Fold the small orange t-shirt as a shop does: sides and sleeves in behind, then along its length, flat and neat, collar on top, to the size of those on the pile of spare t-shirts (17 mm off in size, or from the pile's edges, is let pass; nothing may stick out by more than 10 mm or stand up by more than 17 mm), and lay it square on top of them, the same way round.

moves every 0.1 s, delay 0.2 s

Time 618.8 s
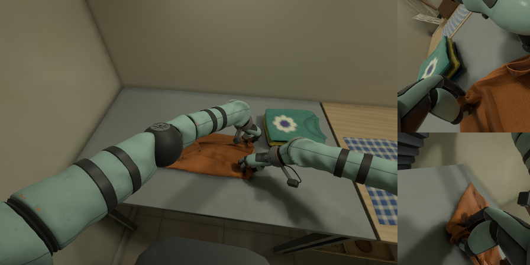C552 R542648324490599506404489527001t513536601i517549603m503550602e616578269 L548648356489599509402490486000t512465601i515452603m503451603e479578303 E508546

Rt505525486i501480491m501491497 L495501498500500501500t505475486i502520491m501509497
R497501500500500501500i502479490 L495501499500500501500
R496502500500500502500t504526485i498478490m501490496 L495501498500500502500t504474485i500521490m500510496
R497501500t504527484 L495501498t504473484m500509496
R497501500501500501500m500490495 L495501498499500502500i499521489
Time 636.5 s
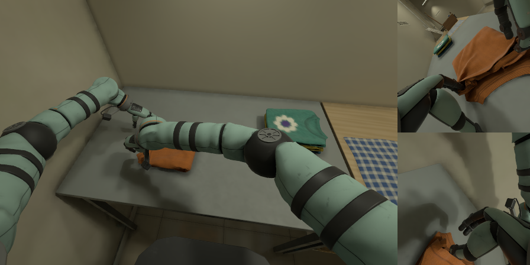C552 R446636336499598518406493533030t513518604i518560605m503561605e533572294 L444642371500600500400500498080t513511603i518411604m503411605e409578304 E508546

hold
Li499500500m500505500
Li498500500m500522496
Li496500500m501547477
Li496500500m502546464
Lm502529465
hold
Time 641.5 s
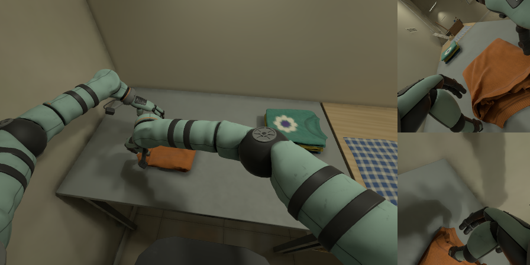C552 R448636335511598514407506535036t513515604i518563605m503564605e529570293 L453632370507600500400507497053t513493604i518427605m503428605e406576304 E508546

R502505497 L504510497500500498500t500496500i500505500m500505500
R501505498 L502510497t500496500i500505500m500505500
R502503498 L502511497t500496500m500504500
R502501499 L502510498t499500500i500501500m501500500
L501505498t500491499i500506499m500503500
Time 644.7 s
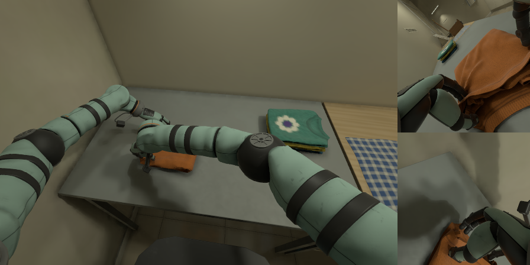C552 R452642334516598513407510536037t512515604i518564605m503564605e531573293 L459644368510599500401510497035t513485604i518437605m504437605e411583303 E508546

R510498497 L510498497 B500509500
R508498498 L508498498 B500506500
R505498498
hold
hold
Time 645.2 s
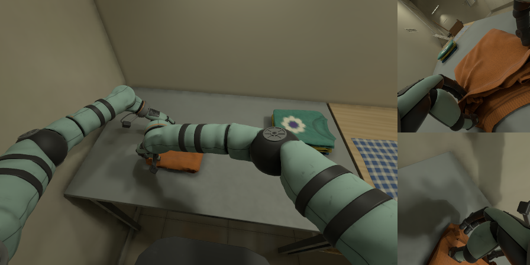C552 R457642334516598513407511536037t512515604i518564605m503564605e537572295 L463645368511599500401511497035t513485604i518437605m504437605e413583304 E508546

hold
hold
hold
R501501499 L501500498
R502503499 L501502498
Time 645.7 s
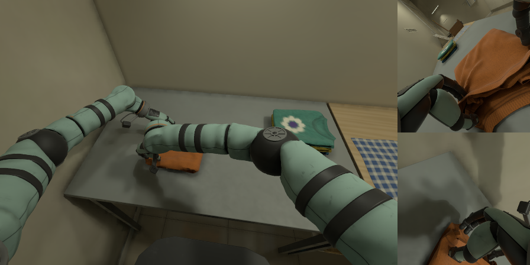C552 R457642334516598513408511536037t512515604i518564605m503564605e536572295 L463645368511599500401511497035t513485604i518437605m504437605e413583304 E508546

R501505499 L501504498
R501507499 L501505498
R501507499 L500505498
R500504499 L500503498
R500501499 Li500499501m500500501
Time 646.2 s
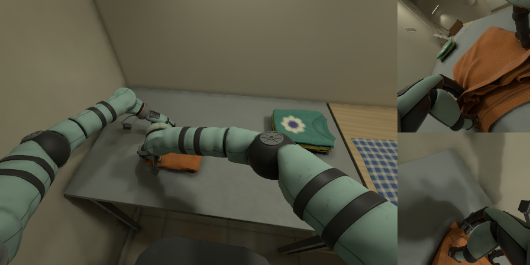C552 R457646334516598512407511536037t512515604i518564605m503564605e535575294 L463647368511599500401511497035t513485604i517437605m504437605e414585304 E508546

R501500499 L500502499500499500500
R501500500 Lt501500501
R501500500 Li501499500
hold
R501501500t501500500 L500501499500500501500
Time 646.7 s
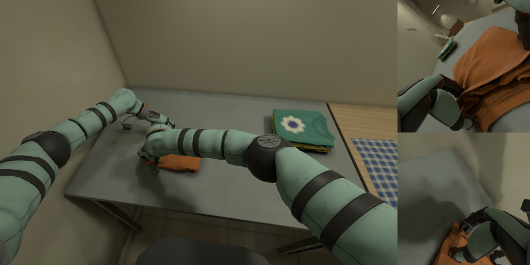C551 R456647335516598513407511536037t512514604i518564605m503564605e534575294 L463647368511599500401511496035t512484604i518437606m504437606e414585304 E508546

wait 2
L500502498
hold
Lt501501500
Ri500502500 Lm500501499
Ri500502501 Lt501502500
hold
R502501499t500503500i500498500m500498500 Lt500499500i500503500m500502500
R503501499t501509499i500495499m500497499 L501501499500500499500t501488498i499507499m500503500
R504501499499500499500t502523495i499486497m500492498 L502501498t502476494i499515497m500507499
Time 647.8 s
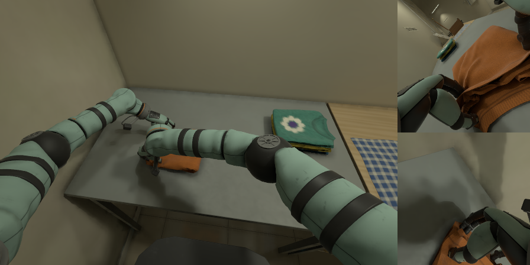C551 R456647335516598513407510536038t513514604i518564606m503564605e534576294 L463647368511599501401511496034t512484604i518437605m504437605e413585304 E508546

R504501499499500498500t504534488i499478494m500488497 L503502498500500499500t504465486i499523493m500512497
R503500499t504535485i499478492m500487496 L503501499500500499500t504469485i500523492m500513496
R503500498500501499500t504526487i500482493m500489497 L502500498500501499500t503479489i500518493m500511497
R504500498499501498500t504523489i500482493m501491498 L502501498500501499500i499518493
R504500498499500498500t504524488i500481493m501491498 L503501498500500499500t502480489i498519492m500508497
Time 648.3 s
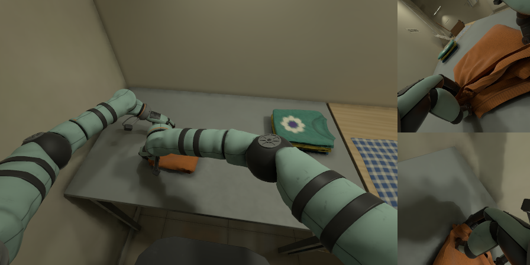C552 R457647334518598512408513536007t512533601i516552603m503553602e534575294 L464647368513599501401513496002t514463599i519448603m504447603e414586304 E508546

R504500498t504525487i499480492m501491497 L504501498500500499500t502478488i498519492m500509497
R505500498500500498500t504526486i500478491m500490496 L504501499500500498500t503477487i497520491
R505500499499500498500t505527485m500489496 L503500499t502476486i493518492m501510496
R504501498i499478490 L503500498501500499500t503474486m501511496
R504501498499500498500t505528484i500477490m500489496 L503501498501500499500t503474485i494518492
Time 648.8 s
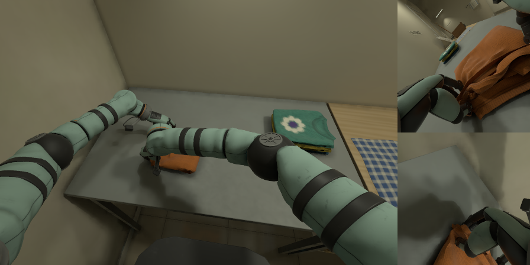C551 R459647334521597511408516537006t513533602i517551604m504551604e535575294 L465647368516599500401516496001t515464601i524452603m503449604e415586304 E508546

R505500498t505529484 L504501498500500499500i495520491m500511495
Rm501489495 L504501499500500499500t504474484i497521490m500512495
R503501499500500499500t505530483i498477489m501488495 L503501499500501499500i499522490
Rt505531483i498476489 Lt505473484
L501500499
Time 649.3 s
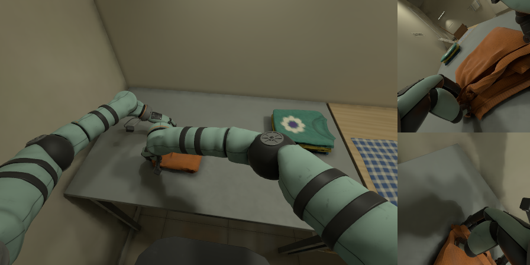C551 R461647334523597509409518537005t513532602i518550605m504550604e535574295 L467647368519598501402519496000t512464601i518451604m502450604e415587303 E508546

Ri498476488 Lt505472483i498522489m502512494
Rt505532481m501488494 Lt505471483
Ri499475487m501487494
hold
Li498523489
Rt505533481 Lm501513494
Li498523488
Lt505470482
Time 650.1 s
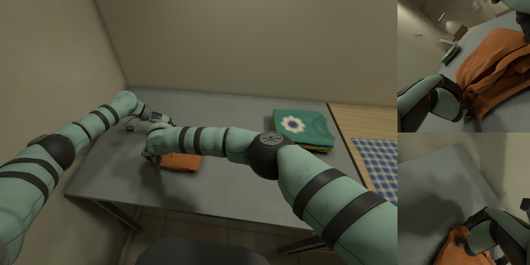C551 R461647334524597509409519537005t513532603i517550605m504549605e535574295 L467647368519598501402519497000t513464602i518452605m504451605e415587304 E508546

Li498523488
R502500499
R503499499 L501499498500499501500
R503496499500500501500 L502495498501499501500
R503493498 L502492499501499501500
R504490497500500501500 L503489499501499502500m499513493
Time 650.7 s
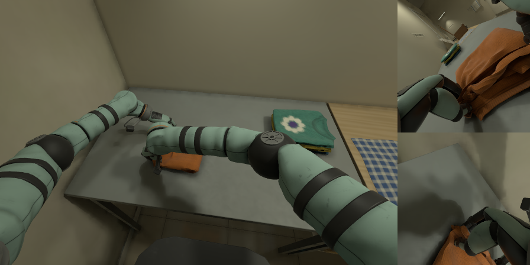C552 R461646333523597509409518537005t513532603i517550605m504549605e536574295 L467646367518598501402518496000t513464602i518452605m505451605e414587303 E508546

R504487498501500502500 L503486498501498502500
R504485498 L503485498502498502500
R504485498501499502500 L503485498502499502500
R503486498 L504486498501499502500
R503487498500500502500 L504486498501498502500
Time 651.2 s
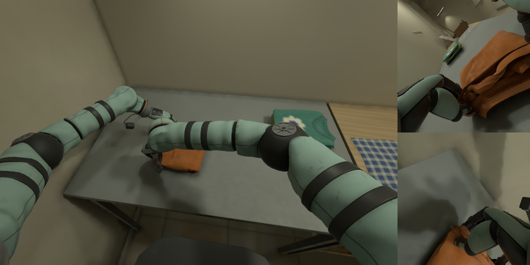C552 R462640333520597511408515536005t513532603i517550605m504549605e541570297 L468640367515599504401515493000t512464602i518451605m502451605e409583302 E508546

R504488498 L503487498501498501500
R503490498500500501500 L502489498501499501500
R502492498 L502492499
R502494499500500501500 L502494499500499501500
R502496499 L502495499
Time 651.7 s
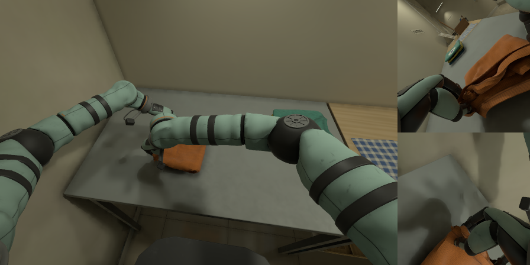C552 R463635333518598511408513536005t513532603i517550605m504549605e545567299 L469635367512599506401512491000t512464602i518452605m502451605e407580302 E508546

L501497499
hold
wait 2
R501496499 L502496499501500500500
R503494499 L503494500
R504492500 L503491501501499500500
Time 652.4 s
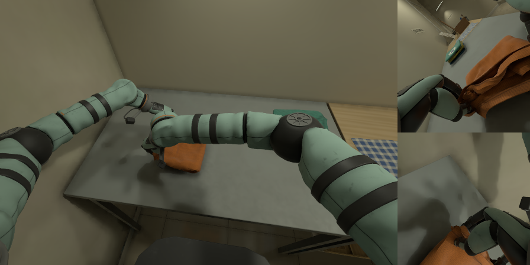C552 R464634333518598511408512536005t513532603i517550605m504549605e545567299 L469634367511599506401512490000t512464602i518452605m502451605e406580302 E508546

R505489501501499501500 L504489501500498501500
R506486502 L505486502500498501500
R506485503 L505485503501498501500
R506485503500499501500 L504485503501497501500
R505485503 L504484503501497501500
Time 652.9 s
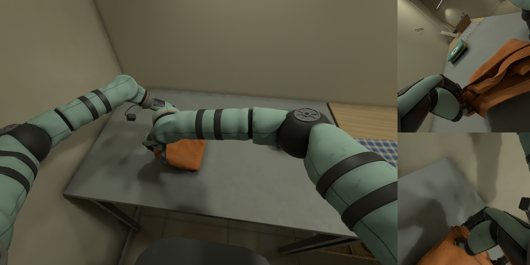C552 R466629334517598512407511536005t513532603i517550605m504549605e549564301 L471629369510599507401511488000t512464602i518452605m502451605e406577303 E508546

R505485504501499501500 L504484504501497501500
R504484503 L503485504501497501500
R504484503 L503485504
R504485504500499501500 L502485504501498501500e502490505
R503486505 L502485505501497501500e502489505
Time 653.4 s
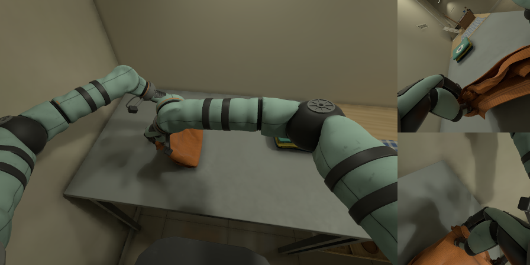C552 R468621337515598513407510534004t513532603i517550605m504548605e552560302 L472621371508599509402509483000t512464602i518452605m502451605e406572305 E508546

R502485505501499501500 L502485505501497501500
R502485505501499501500 L501484505501496501500
R502485505501498501500e500492501 L499485505501496501500
R501485506 L498484507501497501500
R501485506500499501500 L498485507500497501500
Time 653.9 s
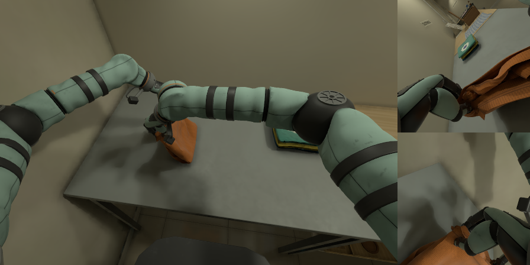C552 R469614340513598514406508532004t513532603i517550605m504548605e553556302 L473614375505599511403508477000t512464602i518452605m502451605e406566307 E508546

R500485506500499502500 L498485507500496502500
R500485507501498502500 L496485507501496502500
R500485506 L495485507501496501500
R500486505500499501500 L495485506501496501500
R500487505500498501500 L495486506501496502500
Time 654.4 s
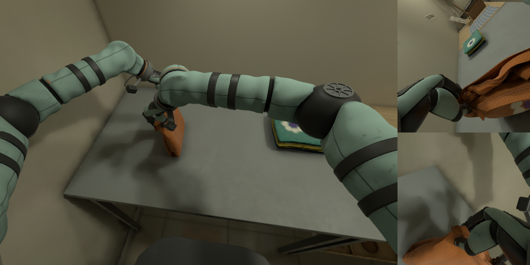C552 R468606344510598515405505530004t513532603i517550605m504548605e553553302 L470606379502599512405506471000t512464602i518452605m502451605e407562308 E508546

R499486505501498501500 L494486506501497502500
R499487504501499501500 L494487505500497501500
R499488504501499501500 L494487504500496501500
R497488504 L493488504501496501500
R496488504500499501500 L492488504501497501500
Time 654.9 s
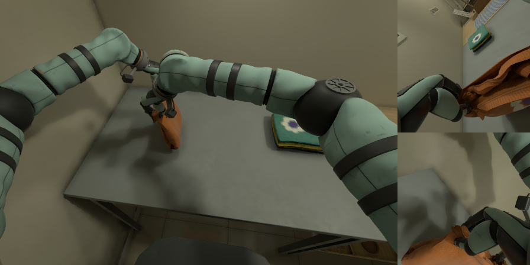C552 R467600348508598516404504527004t513532603i517550605m504548605e551551302 L467600383499599513407504464000t512464602i518452605m502451605e407558309 E508546

R495488504500498501500 L492488504501497501500
R495488504 L491488504501497502500
R494489504501499501500 L490489504501497502500
R493489504 L489489503501497501500
R492489503500499501500 L488489503501497501500
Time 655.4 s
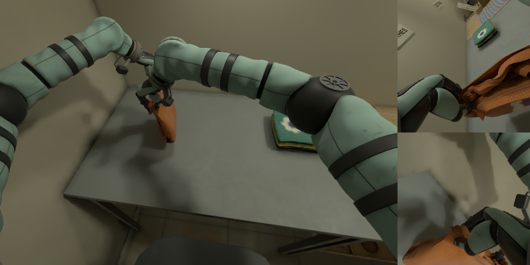C552 R464594351507598516403503525004t513532603i517550605m504548605e546550302 L461594386496599514409502459000t511464602i518452605m502451605e406554308 E508546

R491490503 L488489504501497501500
R491490504501499501500 L488490503501497501500
R492491503501499501500 L488491503501497501500
R493492501501499501500 L490492502501497501500
R495494500e487494496 L492493501500498501500
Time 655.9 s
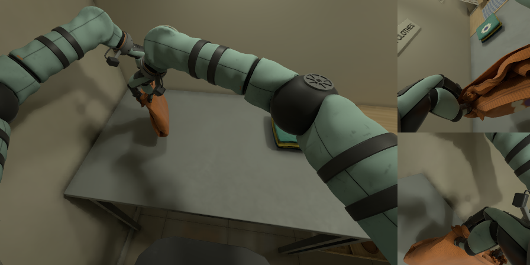C552 R459590354505599516403501523004t513532603i517550605m504548605e538548300 L454590389493599515411501454000t511464602i518452605m502451605e404552307 E508546

R497495500e489494496 L495495500500499501500
R498496499e491496497 L497496499501499501500
hold
R501498498 L500498499
hold
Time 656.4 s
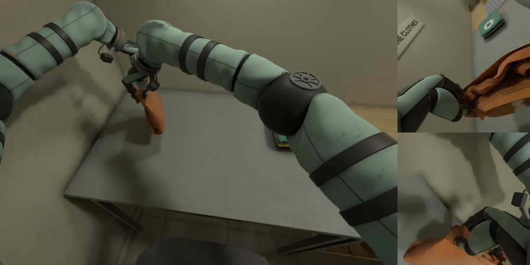C552 R456588356504598517402500522004t513532603i517550605m504548605e534546298 L450588390492598516413500451000t511464602i518452605m502451605e404551307 E508546

hold
hold
hold
hold
R502498497
hold
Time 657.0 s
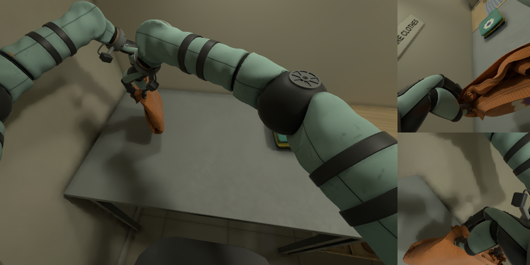C552 R456588356504598517402500522004t513532603i517550605m504548605e534546298 L450588390492598516413500451000t511464602i518452605m502451605e404551307 E508546

hold
hold
hold
hold
hold
hold
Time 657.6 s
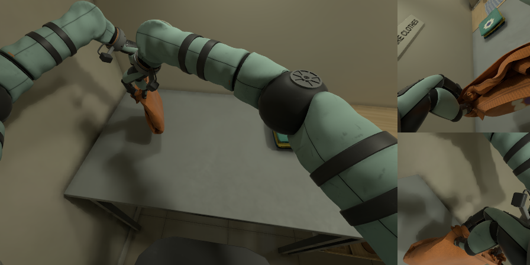C552 R456588355504598517402500522004t513532603i517550605m504548605e534546298 L450588390492598516413500451000t511464603i518452605m502451605e404551307 E508546

B500494497
B500484492
B500472486
B499461481
B499452477
B499445473
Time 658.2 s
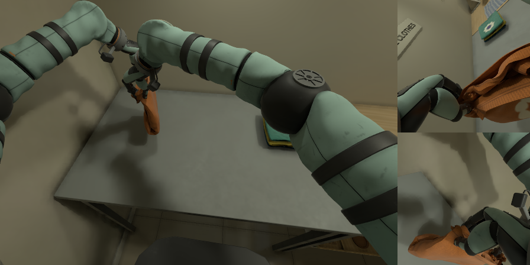C552 R458588355505598517402501522004t513532603i517550605m504548605e538546298 L452588390492598516413501451000t511464603i518452605m502451605e406551307 E508546

B498440470
B497436468
B498435468
Lt506469481 B498437469
B498440470
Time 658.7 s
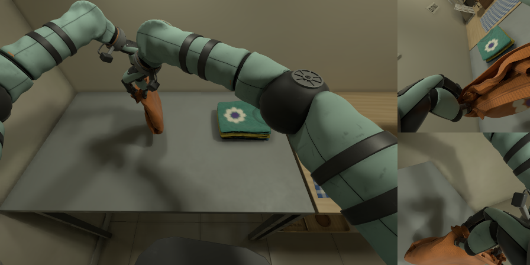C552 R456588355504598517402500522004t513532603i517550605m504548605e535546298 L451588390492598516413500451000t511464603i518452605m502451605e404551307 E508546

B498445472
Lm502513493 B499452476
B499461481
B500472486
B500484492
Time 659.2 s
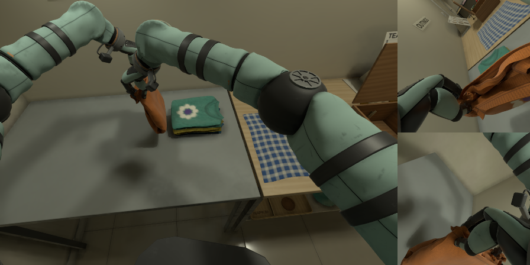C552 R455588355504598517402500522004t512532603i517549605m504548605e532546298 L450588390491598516413500451000t512464603i518452605m505451605e402551307 E508546

hold
hold
hold
hold
hold
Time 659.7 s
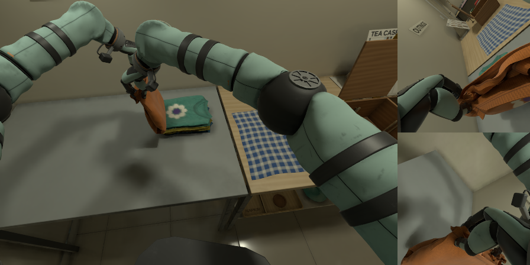C552 R456588355504598517402501522004t512532603i517549605m504548605e535546298 L450588390492598516413501451000t512464603i518452605m505451605e404551307 E508546

hold
Ri499475487
hold
hold
Rt506534480m500487493
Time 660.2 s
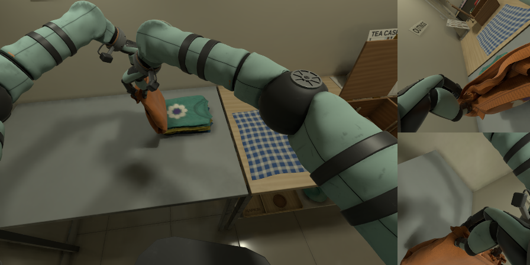C552 R456588355504598517402500522004t512532603i518549605m504548605e534546298 L450588390491598516413500451000t512464603i518452605m505451605e403551307 E508546

hold
hold
Rm503488494
Rm504489495
Ri498475487
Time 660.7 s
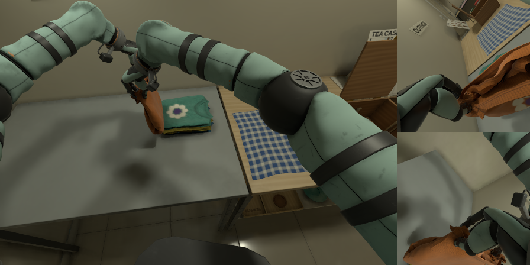C552 R456588355504598517402500522003t512532604i518549605m501546604e534546298 L450588390491598516413500451000t512464603i518452605m505451605e404551307 E508546

hold
hold
Rm499487493
hold
Ri498475487
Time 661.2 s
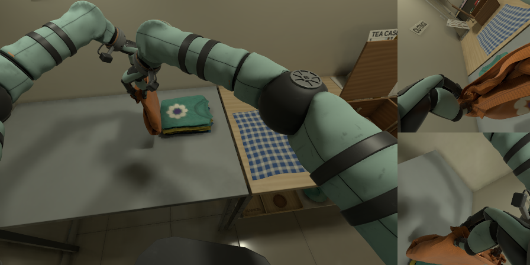C552 R456588355504598517402500522004t513532604i518549605m504547605e534546298 L450588390492598516413500451000t512464603i518452605m505451605e404551307 E508546

hold
Rt506535479m504489494
Ri498474486
hold
hold
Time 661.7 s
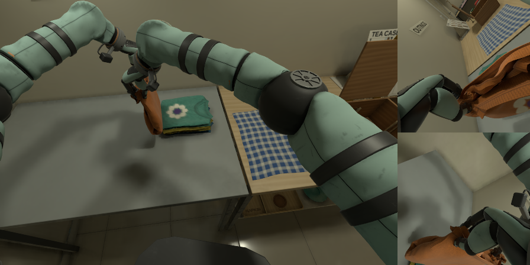C552 R456588355504598517402500522004t513531604i518548605m505546605e534546298 L450588390492598516413500451000t512464603i518452605m505451605e404551307 E508546

hold
hold
hold
hold
hold
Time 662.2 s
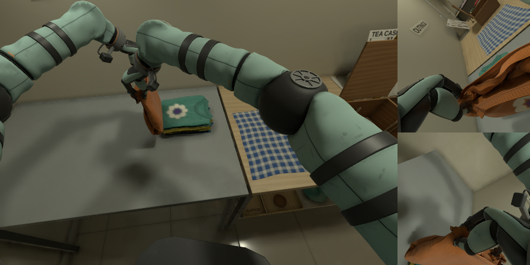C552 R456588355504598517402500522003t514531604i518548605m507546605e534546298 L450588390492598516413500451000t512464603i518452605m505451605e404551307 E508546

hold
hold
hold
hold
hold
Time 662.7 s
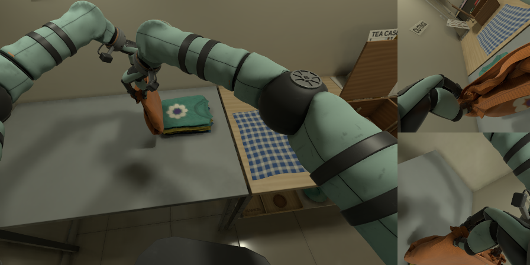C552 R456588355504598517402500522003t514531604i518548605m507546605e534546298 L450588390492598516413500451000t512464603i518452605m505451605e404551307 E508546

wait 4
B503500500
B513502500
B524505500
B527506500
B520504500
hold
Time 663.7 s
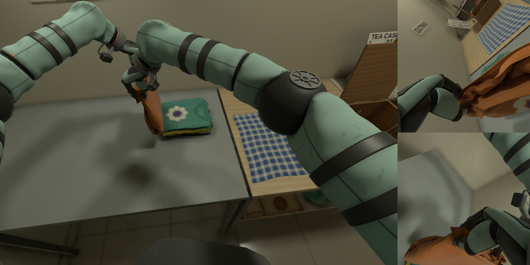C551 R456588356504598518402500522003t514531604i518548605m507546605e533546302 L450587391492598516413501451000t512464603i518452605m505451605e404551311 E508546

hold
hold
hold
hold
hold
